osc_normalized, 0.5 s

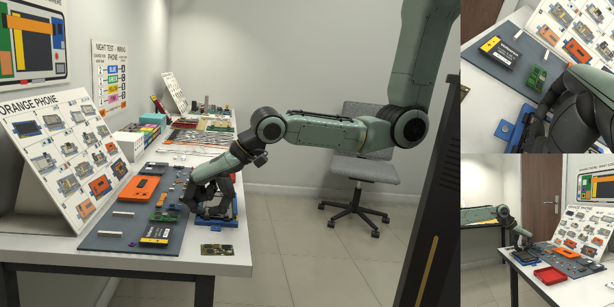R 247 434 15, 0 0 -100, 57 82 0, 0, tips 23 44 129, 25 68 130, 8 54 76, -14 51 67. Base. Camera -387 771 376, 82 -50 -27, -50 -86 8

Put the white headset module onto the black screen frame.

[-0.005, -0.001, 0.002, 0.000, 0.000, 0.000, 1.00, -0.004, -0.015, 0.010, -0.002, 0.007, 0.007, 0.000, 0.000, 0.000, 0.000, 0.000, 0.000, 0.000, 0.000, 0.000]
